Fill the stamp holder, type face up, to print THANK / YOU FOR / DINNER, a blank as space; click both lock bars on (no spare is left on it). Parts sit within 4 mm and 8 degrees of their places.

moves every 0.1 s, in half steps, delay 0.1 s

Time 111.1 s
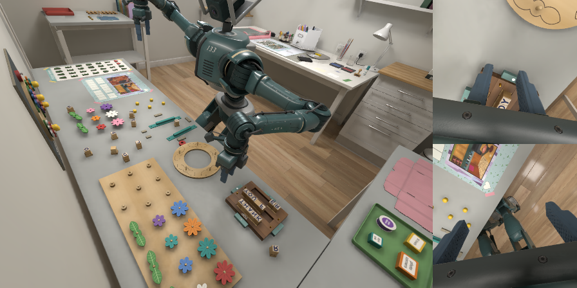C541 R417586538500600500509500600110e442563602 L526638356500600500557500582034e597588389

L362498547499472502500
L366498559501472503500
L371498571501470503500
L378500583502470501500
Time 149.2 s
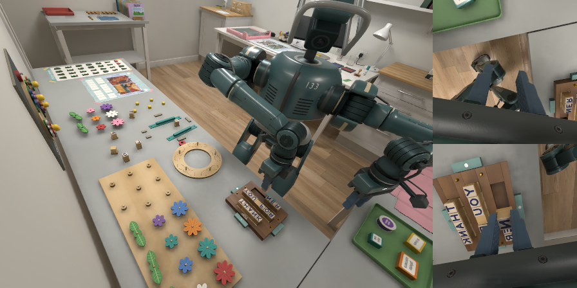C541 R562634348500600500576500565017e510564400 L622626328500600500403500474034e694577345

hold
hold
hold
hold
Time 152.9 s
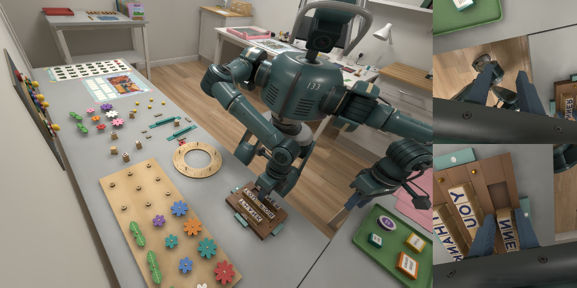C541 R562647345500600500577500564033e512571397 L622626327500600500403500474034e695577344

hold
hold
R500482500
R500448500
R492436509
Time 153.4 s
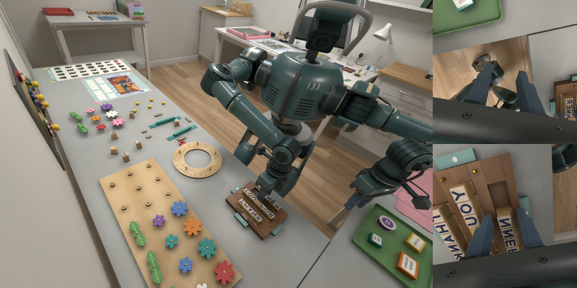C541 R562645345500600500577500564034e512570397 L622626327500600500403500474034e695577344

R478454524
R453480551500502500500
R427494578500504500500
R409500597500504500500
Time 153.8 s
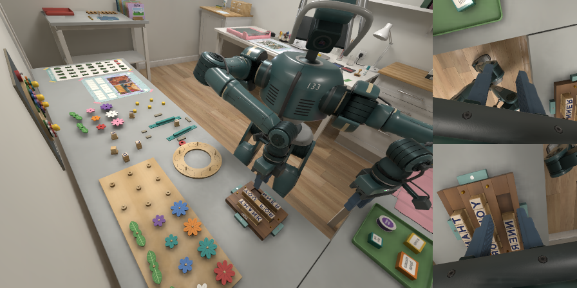C541 R556636353500600499577501564034e506564402 L622626327500600500403500474034e695577344

R402500604500504500500e408480599
R395500600503506499500
R389500592503508499500
R380502579502508501500
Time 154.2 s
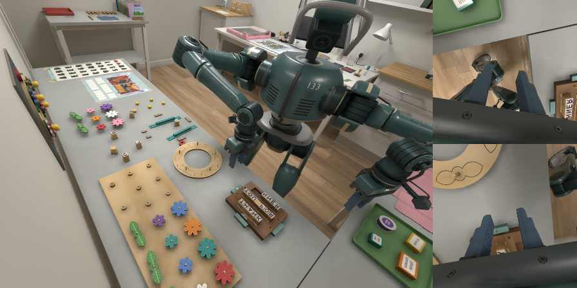C541 R535636373500600499580500561034e486561422 L622626327500600500403500474034e695577344

R371502567502508501500
R368500560502508501500e458512624
R368500563502508501500e468514626
R375500572500508500500e480522626
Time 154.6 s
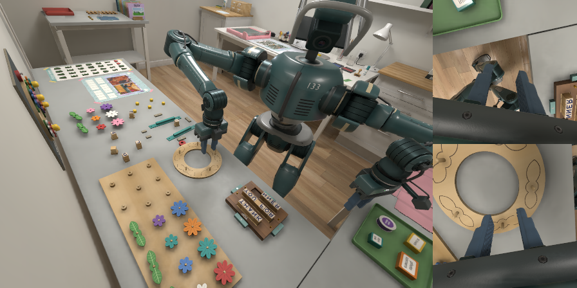C541 R509636387500600499583500556034e474563448 L622626327500600500403500474034e695577344

R380502582500510500500e491528628
R389502594502510501500e501534629
R404500605502508501500e514538632
R421500618502508501500
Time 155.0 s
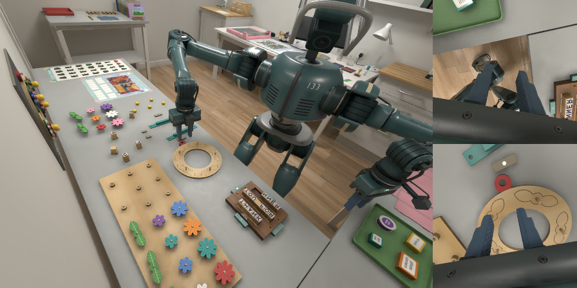C541 R485637405501600499587500550034e471569475 L622625327500600500403500474034e695577344

R442500631502508501500
R464502630501508503500
R482506620501508503500
R493516596502506501500
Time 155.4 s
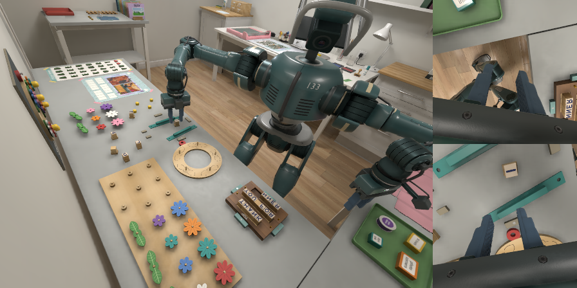C541 R474637431500600499589500545034e480581504 L622626328500600500403500474034e695577344

R497528566503504499500
R499528537
R501514514502502501500
hold
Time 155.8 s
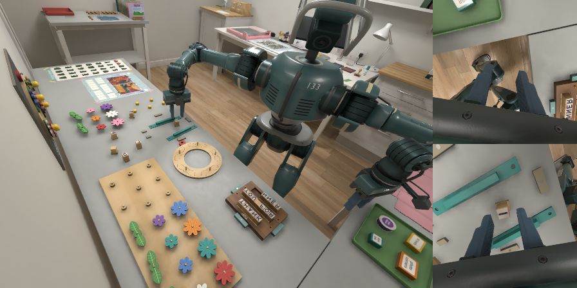C541 R474642444500600500590500543034e490590517 L622626327500600500403500474034e695577344

hold
R498500499
R498510499500498500500
R495526497500496500500
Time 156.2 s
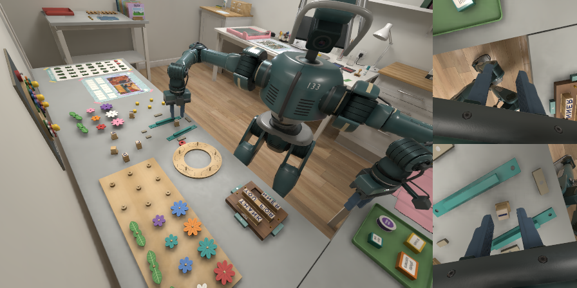C541 R474642444500600500591500542034e490590517 L622626327500600500403500474034e695577344

R495536497500496500500
R497532498e498502496
R500522500e499504497
Re502506501
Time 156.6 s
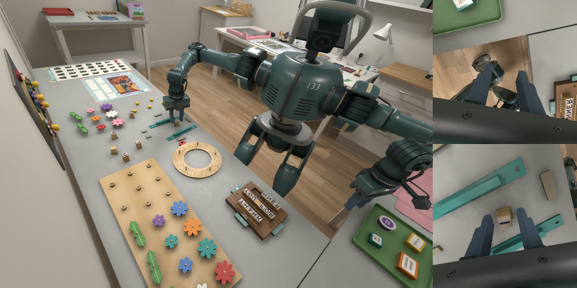C541 R473648443500600500590500544034e489589517 L622626327500600500403500474034e695577344

hold
R500500500
hold
R500500500500500500477
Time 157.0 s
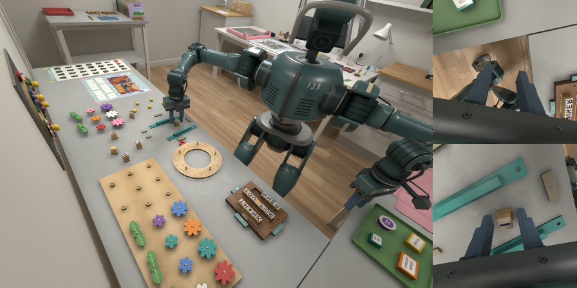C541 R473649443500600500590500544034e489590517 L622626327500600500403500474034e695577344

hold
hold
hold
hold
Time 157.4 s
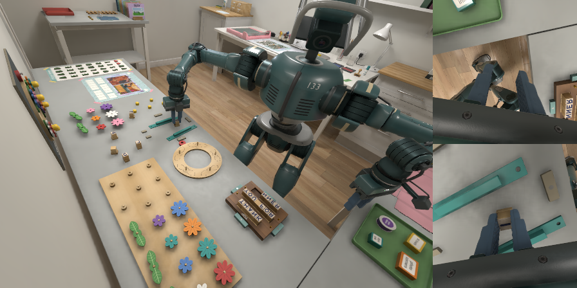C541 R473649443500600500590500544017e489590517 L622626327500600500403500474034e695577344

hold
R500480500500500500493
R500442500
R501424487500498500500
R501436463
